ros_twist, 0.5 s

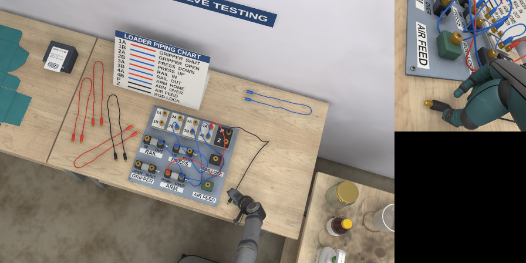R 494 50 36, -3 3 -100, 66 75 0, 12, tips 12 22 105, 13 57 106, 5 36 63. Base. Camera 173 141 1957, 28 7 -96, 29 -96 2

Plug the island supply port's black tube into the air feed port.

twist: {linear: {x: 0.060, y: -0.051, z: 0.037}, angular: {x: 0.64, y: 0.72, z: 0.00}}
gripper: {position: 0.002}
thumb: {thumb_x: 0.000, thumb_y: 0.007, thumb_z: -0.002}
index: {index_x: 0.001, index_y: -0.010, index_z: -0.003}
middle: {middle_x: 0.000, middle_y: 0.000, middle_z: -0.003}
cmd_vel: {linear: {x: 0.000, y: 0.000}, angular: {z: 0.000}}
